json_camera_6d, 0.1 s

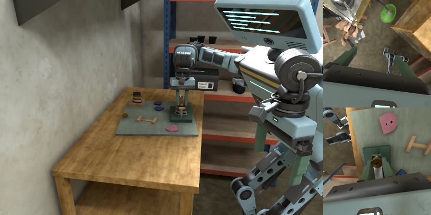R 97 -25 1214, 0 91 41, -99 4 -9, 27. L 252 119 554, 0 92 40, -25 -39 89, 110. Base. Camera 575, 0 -92 -40
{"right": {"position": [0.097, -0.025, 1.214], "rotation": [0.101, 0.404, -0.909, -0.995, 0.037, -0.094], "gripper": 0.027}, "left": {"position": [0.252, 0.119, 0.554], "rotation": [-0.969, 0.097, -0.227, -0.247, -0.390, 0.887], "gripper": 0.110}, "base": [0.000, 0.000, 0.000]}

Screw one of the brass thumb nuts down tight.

{"right": {"position": [0.097, -0.025, 1.214], "rotation": [0.024, 0.406, -0.914, -1.000, 0.006, -0.024], "gripper": 0.037}, "left": {"position": [0.252, 0.119, 0.554], "rotation": [-0.969, 0.098, -0.226, -0.247, -0.390, 0.887], "gripper": 0.110}, "base": [0.000, 0.000, 0.000]}
